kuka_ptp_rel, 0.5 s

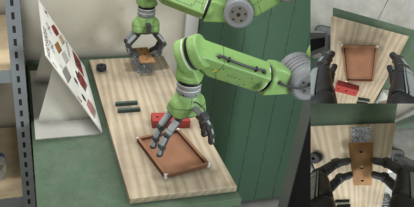R joints 25 -10 49 66 131 133 -73, 450 -371 74, 0 0 -100, -100 1 0, 44, tips 18 -32 132, 18 28 130, -18 29 130, -18 -30 131. L joints 0 -10 46 76 122 145 -46, 478 196 104, 0 0 -100, 98 20 0, 126, tips 18 74 147, 18 -74 147, -18 -74 147, -18 74 147. Torso joints 822. Base. Camera 849 1221 870, -23 -82 -52, -97 24 6

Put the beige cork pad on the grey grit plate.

R: PTP_REL {A1 3.64, A2 2.77, A3 -1.48, A4 -2.12, A5 1.40, A6 -1.95, A7 -1.79}
R: GRIP(29.2)
L: PTP_REL {A1 0.01, A2 -0.06, A3 0.04, A4 0.04, A5 -0.01, A6 0.02, A7 -0.02}
